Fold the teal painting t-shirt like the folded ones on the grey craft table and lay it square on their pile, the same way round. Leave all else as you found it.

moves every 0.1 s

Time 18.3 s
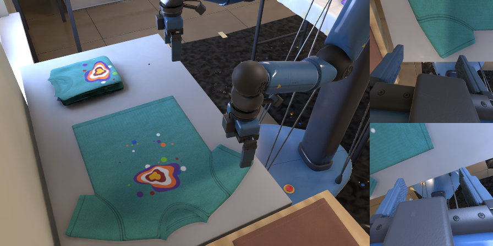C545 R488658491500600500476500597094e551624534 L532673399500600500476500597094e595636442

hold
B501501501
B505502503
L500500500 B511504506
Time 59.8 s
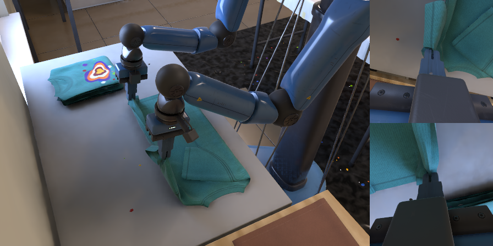C545 R452698480487599494410486458003e530657515 L485676399487599494590515542002e561653418

R507498503497500507500 L524496511497500507500
R506498503497500507500 L524498512497500507500
R506499503497500507500 L524500512497500507500
R507500503497500507500 L524502511497500507500
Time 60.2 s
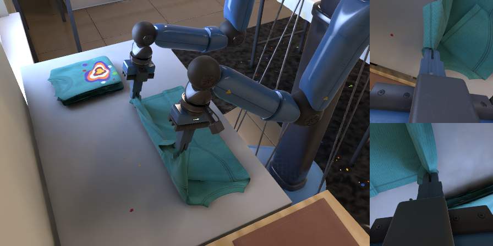C545 R454697481478597490412476459003e538659519 L495676404477597490588525541002e577658422

R507500503497500507500 L524504511497500506500
R506500503496500507500 L523506511497500506500
R506501503496500507500 L522509510497500507500
R506503503497500508500 L521511510496500507500
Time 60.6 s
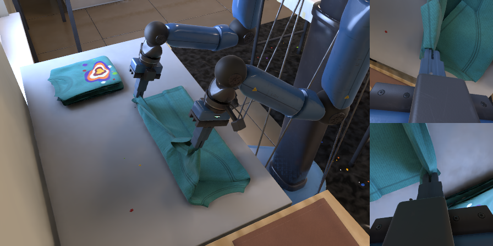C545 R457698483466593484416463461003e548659523 L506679409466593485584537539002e595659425

R506503503497500508500 L520513510496500507500
R506504503497500507500 L519515509497500507500
R504504502497500507500 L517517508497500507500
R504504502496500507500 L515518507497500507500
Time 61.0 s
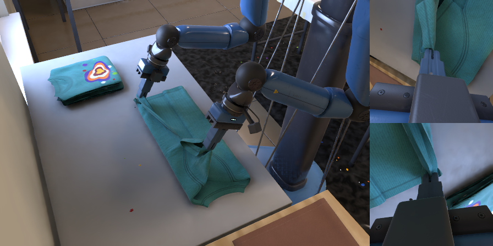C545 R460699484457588480420452463003e557659527 L514686413457588480580548537002e614657426

R504505502496500507500 L514519506497500507500
R503505502497500507500 L512521505497500507500
R503505501497500507500 L510522505497500507500
R502506501497500507500 L508522504497500507500
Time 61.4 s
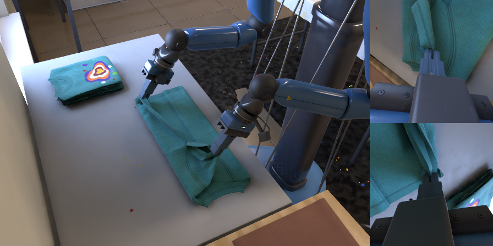C545 R461702484448582476426442466003e564658530 L519695415448582476574558535002e628652422

R501506501498500506500 L506521503498500506500
R501505501499500503500 L503518501499500503500
R501504500 L501515500
L500508500
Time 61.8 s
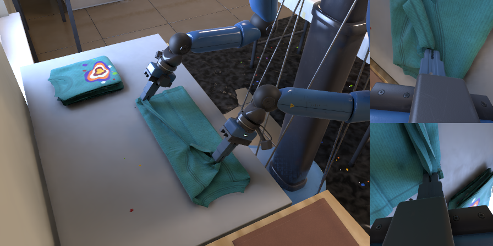C545 R462704484445579474428439467003e567657532 L521703416444579475572561534002e632651420

hold
L500500500
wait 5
R500500500500500500516 L500500500500500500516
hold
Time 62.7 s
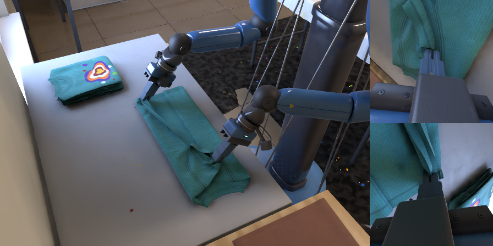C545 R462704484445579474428439466003e567657532 L520703416445579475572561534002e632651420

hold
hold
hold
R502500501 L502499501
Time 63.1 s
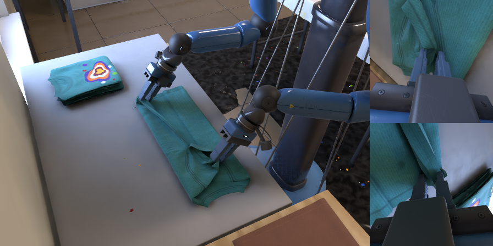C545 R462704484445579474428439466019e567657531 L520703416445579475572561534018e632651420

R504499502 L505499503
R507499503 L508499504
R510499505500500499500 L510498504500500499500
R511498505 L510497504
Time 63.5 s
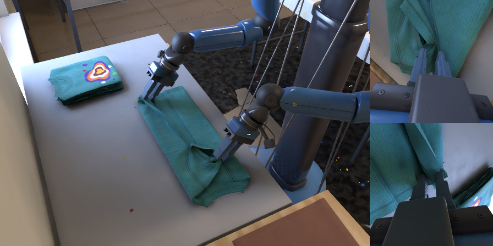C545 R464704485445579474428439466019e570656533 L523703417445579475572561534018e634649418

R510496505500500499506 L509497504500500499506
R510496505501500498500 L508496504
R510495504501500498511 L507495504500500498512
R511493503501500497500 L507492503502500496500
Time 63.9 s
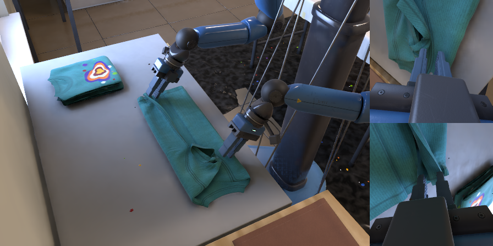C545 R469702488447581475426441466027e574655534 L527701419447581475573559534018e636648415

R511488503503500494509 L506488501503500494518
R511482502504500492500 L506483498504500492500
R510477500504500491504 L506479497504500491522
R510477498503500492500 L505478497504500492500
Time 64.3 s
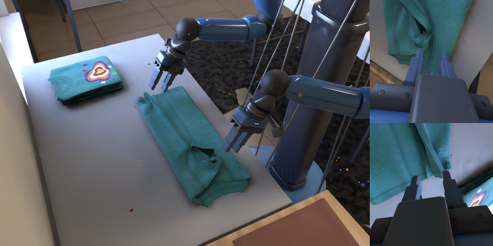C545 R474694489456587479421451463040e572656534 L530694418456587479579549537035e635649419

R508480498503500494500 L504481497503500494500
R505487499502500496500 L502488497501500496500
hold
L500499500
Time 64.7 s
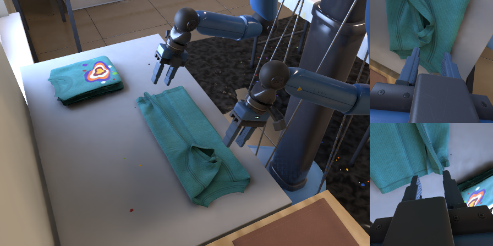C545 R477688488461590482418457462040e568657533 L531688417461590482582543538040e632651422

hold
R500500500500500500480 L500500500500500500480
R497500499501500499500 L496500498501499499500
R492500498502500496469 L490500495503497497469
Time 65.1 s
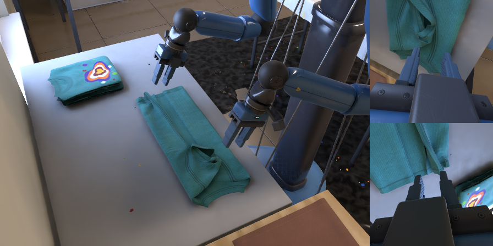C545 R476688488463591483417459462023e567657533 L530688417463591482582541539035e631651423

R486501496503500493500 L483501492504495494500
R481502495504500491484 L478502489505494492472
R480503495505500491500 L476503488506493491500
R482504495505500491500 L478504489507492491500
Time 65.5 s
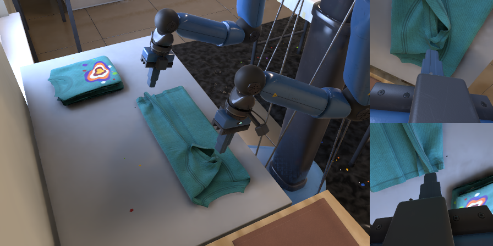C545 R468690486475596489413473460000e553659525 L521689412476596487582527550000e613657427

R485504496504500490500 L481504491507492491500
R487504496504500490500 L483504491506493491500
R489505497505500491500 L485505492506493492500
R491506498505500491500 L487506494506493492500
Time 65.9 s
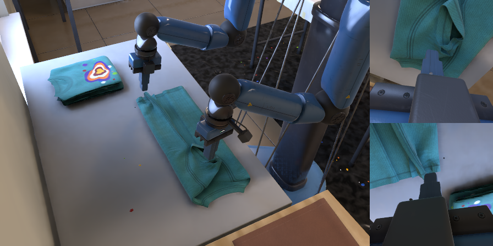C545 R462692484490599496410489458000e539659519 L513692408490599495578511562000e595659426

R493509498503500492500 L489509495504493493500
R494513498502500495500 L490512496503495496500
R495516499502500497500 L492515496502496497500
R496519499501500498500 L494519497501496497500
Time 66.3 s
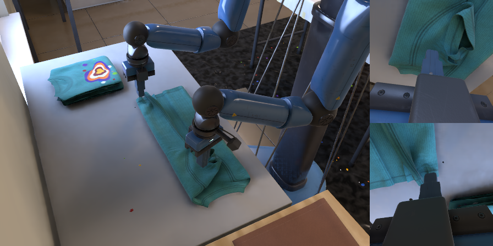C545 R459698484498600499409497458000e532658516 L509698407498600499573502568000e587659424

R497519499501500498500 L496519498501496498500
R498517500501500498500 L497516499501497498500
R500510501 L499510501
R503504501 L503504503
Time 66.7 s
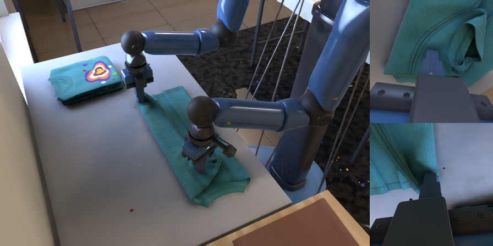C545 R459705484500600500409500458000e531657516 L508704406500600500571500570000e585659423

R505500502499500502500 L507500506
R507499503499500503500 L510499509
R508500504499500503500 L511500510
R508500504499500503500 L511500509
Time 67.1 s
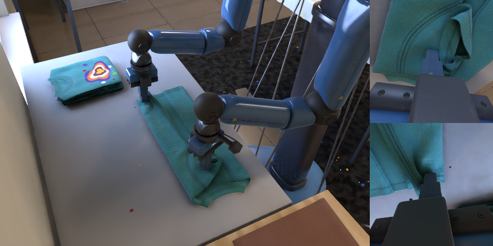C545 R462705485496600499409496458000e536658517 L512704410500600500571500570000e589659424

R508501504499500502500 L510500509
R507501503498500502500 L510501510
R507500503498500503500 L511501510
R508500504499500503500 L511500510
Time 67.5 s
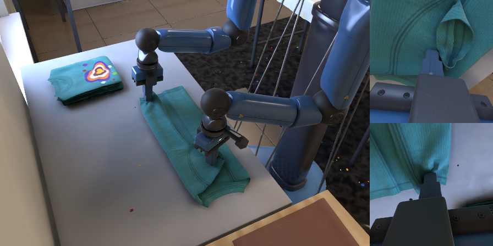C545 R465705486492600496410491458000e541659520 L517704414500600500571500570000e594659425

R508500504499500503500 L511500510500499502500
R508501504498500504500 L511500511498499504500
R508500504498500504500 L511500512497500505500
R509500504498500504500 L512500512497500506500
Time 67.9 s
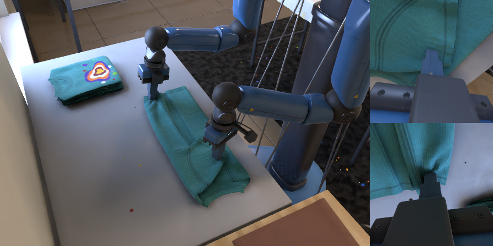C545 R469705488486599494410485459000e548659523 L522704419494600497570507571000e603659426

R509501504498500504500 L513500512498500506500
R509500504498500504500 L512500511498500506500
R508500504498500505500 L511501511497500506500
R508501504498500505500 L511501511497500506500
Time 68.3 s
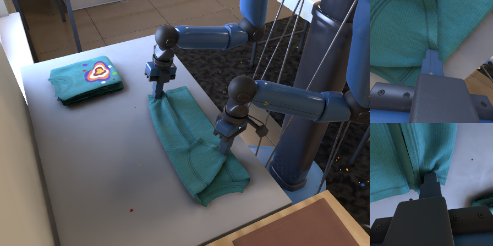C545 R473705490479597491412477459000e556659527 L527705425484599493569516570000e614657424

R507500503498500504500 L510500509497500506500
R507498503498500504500 L509499507498500506500
R506494502499500503500 L508494506498500506500
R506487501499500503500 L507488505498500505500
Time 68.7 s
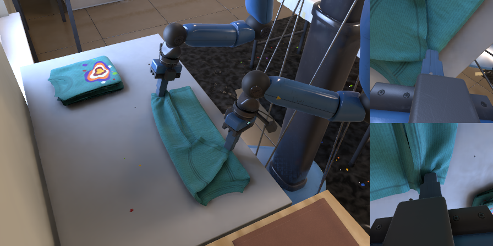C545 R475703491474596488413471460000e563658529 L531703428475596489567525570000e623654420

R505484500 L505485504498500504500
R503485499499500501500 L504486502
R501490499 L503491501499500501500
R501496500
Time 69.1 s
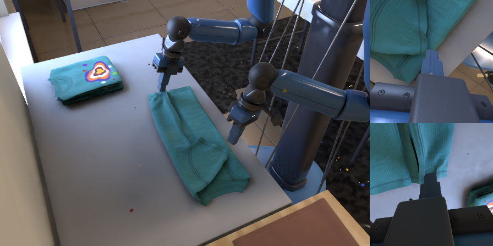C545 R477698491472595487414469460000e565658530 L533698429472595487566529569000e626653417

L500499500
hold
R500500500500500500515 L500499500500501500520
R500500500501500499500 L497497496501502499500
R501499500501500498524 L493494489501504497532
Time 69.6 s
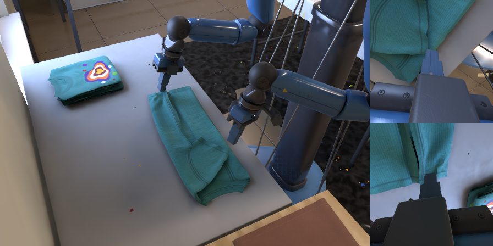C545 R477698491473595488413470460000e564658530 L532697428473595488568528568000e626653418

R501499500502501496500 L489492482501507494500
R502500500503502494523 L486490477502509491531
R503500500503502492500 L484490474502510490500
R502499500503501492509 L485493474502511490514
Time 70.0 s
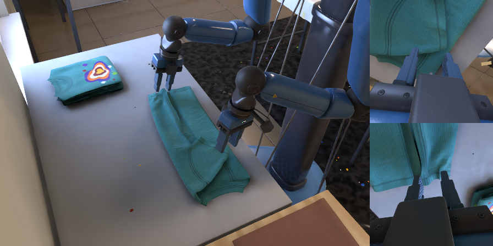C545 R478698491479597491411477461033e560659528 L527694420481598493577519561044e613657426

R502499500503501493500 L487497476501510491500
R503499500503502493509 L487499478501508493512
R504499500503502493500 L488501479502507494500
R503499500503502493509 L489503479502507495512
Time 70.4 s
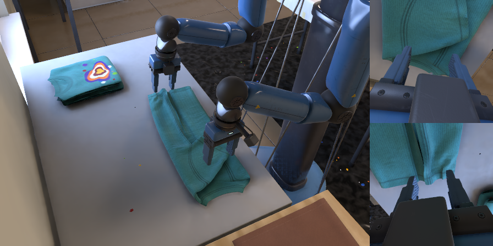C545 R479697491491600496408491462051e554659526 L521693408494600498587506548068e598659426

R502499501503502493500 L491504482501506496500
R502499501502501495500 L494505487501505496500
R501499500501500497500 L497504493
L499501498500501499500
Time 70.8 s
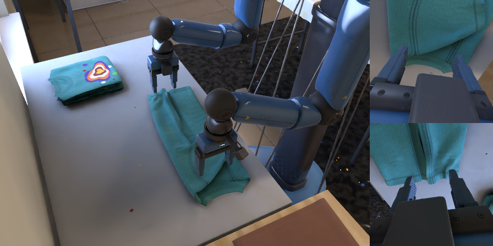C545 R480697491499600500407499464060e550659524 L518695402500600500591500542080e591659424

R501500500
hold
L500500500
L500500499
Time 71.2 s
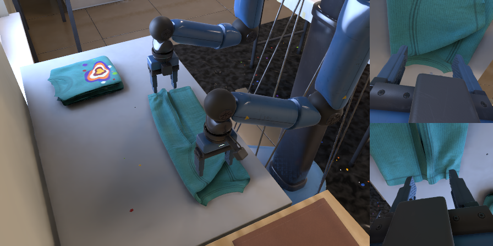C545 R480697491499600500407499464060e550659524 L518695402500600500591500541080e591659424

R502500499 L501500499 B501499500
R503500498 L503500498 B502497500
R504500497 L505500497 B503495500
R505500497 L505500497 B503494500
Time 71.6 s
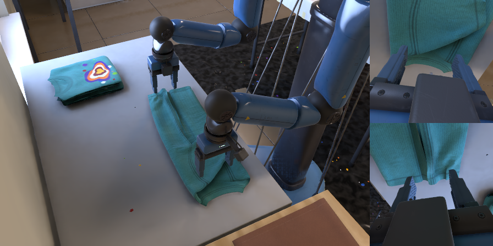C545 R480697491499600500407499464060e549659525 L518695402500600500591500541080e590659425

R507500496 L506499496 B504493500
R508500495 L508499495 B505491501
R509499494 L509500494 B506490501
R510500493 L510500494 B506489500
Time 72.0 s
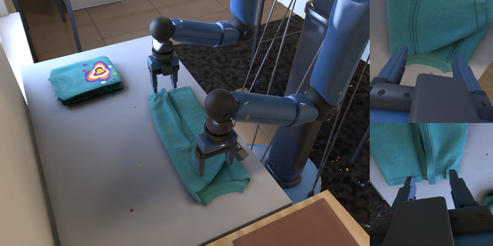C545 R480697491499600500407499464060e548659529 L518695402500600500591500542080e589659429

R511500493 L510500493 B507489500
R511500493 L511500492 B507488501
R512500493 L512500492 B507487501
R513500492 L513500492 B508487500
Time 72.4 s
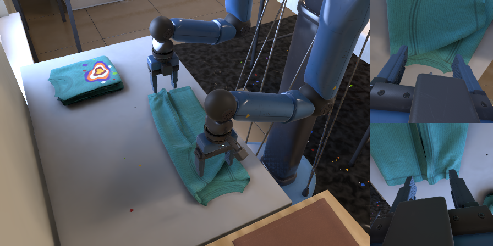C545 R480697491499600500407499464060e545659534 L518695402500600500591500542080e587659434

R513499492500501500500 L513499492 B508487500
R513500491 L512500492 B508486500
R513500491 L512500491 B508486501
R513500492 L512500491 B508486501
